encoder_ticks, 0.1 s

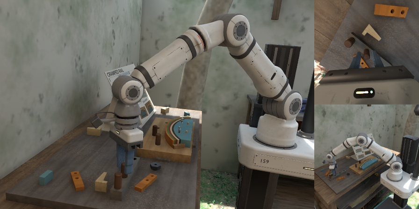R joints 47 47 78 0 56 -7, 501 -469 87, 0 0 -100, -64 -77 0, 36. Torso joints 469. Base. Camera 1165 -223 457, -94 -23 -25, -26 96 7
2581,2578,2931,2050,2685,1965,36,469,0,0,2048

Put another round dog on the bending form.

2581,2578,2930,2050,2685,1966,0,469,0,0,2048
